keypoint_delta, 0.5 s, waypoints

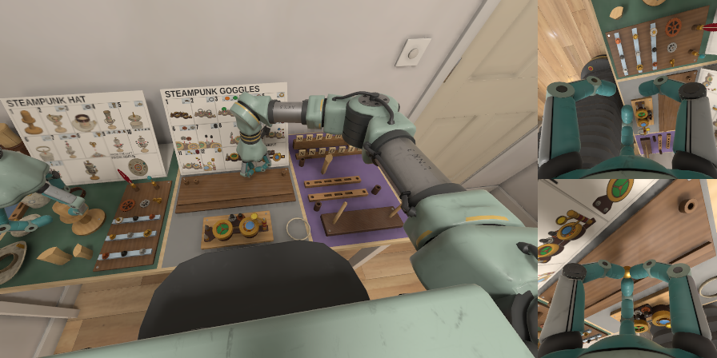R -53 525 443, -1 100 0, 50 0 -87, 9, tips 0 -13 132, 11 6 132, -10 6 132. L -412 353 189, 0 100 0, -42 0 91, 36, tips 0 26 132, 23 -13 132, -23 -13 133. Base. Head -8 52. Camera 1387, 0 79 61, 100 0 0

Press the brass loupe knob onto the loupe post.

R520449402505500492496500508t500506496i492495495m507496495 L500500500502500496498500504t500499500i500500500m501500500 B500500500
